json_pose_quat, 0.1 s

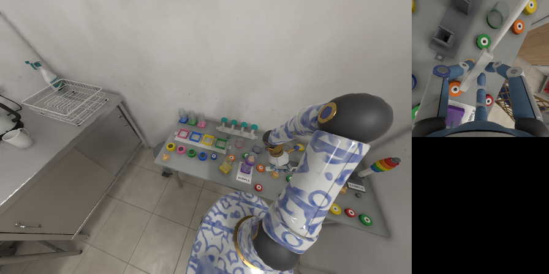R 421 -115 907, 0 -52 -85, -100 -2 1, 20, tips 0 -23 147, 14 10 145, -12 9 146. Base. Camera 10 174 1592, 56 19 -80, 32 -95 0
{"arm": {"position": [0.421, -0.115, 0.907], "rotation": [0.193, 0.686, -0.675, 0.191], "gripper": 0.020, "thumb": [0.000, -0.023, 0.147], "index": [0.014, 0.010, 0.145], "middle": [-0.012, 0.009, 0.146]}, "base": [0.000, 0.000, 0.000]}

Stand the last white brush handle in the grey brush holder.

{"arm": {"position": [0.442, -0.121, 0.919], "rotation": [0.251, 0.667, -0.656, 0.250], "gripper": 0.005, "thumb": [0.000, -0.016, 0.144], "index": [0.011, 0.007, 0.144], "middle": [-0.007, 0.004, 0.143]}}
